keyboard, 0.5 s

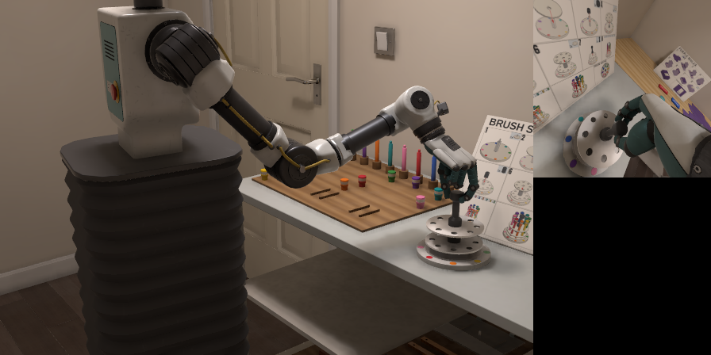R 409 541 1443, 1 100 1, 75 0 -66, 20, tips 11 29 124, 25 64 125, 6 65 125, -10 43 56, -22 42 51. Base. Camera 691, -1 32 95, 100 3 0

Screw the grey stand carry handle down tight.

> d2 r5 q2 x15 thumb 2 0 0 index 0 -2 0
